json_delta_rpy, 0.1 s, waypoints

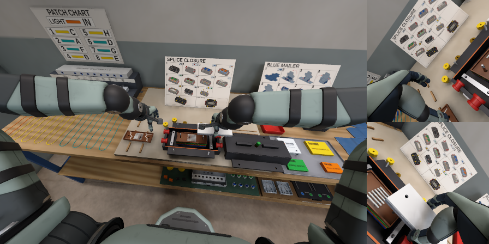R 481 -96 149, -1 -1 -100, 100 0 -1, 53, tips 12 6 104, 19 72 105, 6 72 105, -8 36 47. L 483 181 160, 1 -1 -100, -100 0 -1, 69, tips 13 1 104, 20 -80 105, 6 -80 105, -9 -34 55. Base. Head 6 49. Camera 132 9 583, 65 7 -75, 10 -99 0

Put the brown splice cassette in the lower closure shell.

{"right": {"position": {"x": 0.1, "y": 55.4, "z": -11.4}, "rotation": {"roll": -0.1, "pitch": -0.7, "yaw": 0.0}, "grip": 0.48, "thumb": {"thumb_x": 0.6, "thumb_y": 15.3, "thumb_z": -1.2}, "index": {"index_x": -0.5, "index_y": -7.6, "index_z": 0.0}, "middle": {"middle_x": 0.0, "middle_y": -6.7, "middle_z": -0.9}, "ring": {"ring_x": 0.0, "ring_y": -0.9, "ring_z": 0.8}}, "left": {"position": {"x": -0.8, "y": 36.5, "z": 8.7}, "rotation": {"roll": 0.1, "pitch": 0.1, "yaw": 0.6}, "grip": 0.86, "thumb": {"thumb_x": -0.4, "thumb_y": 0.4, "thumb_z": 0.0}, "index": {"index_x": 0.7, "index_y": 1.0, "index_z": -0.1}, "middle": {"middle_x": 0.1, "middle_y": -0.2, "middle_z": 0.0}, "ring": {"ring_x": 0.0, "ring_y": 0.0, "ring_z": 0.1}}, "base": {"forward": 0.1, "left": -0.4, "turn_left": 0.0}, "head": {"pan": 0.2, "tilt": 0.0}}
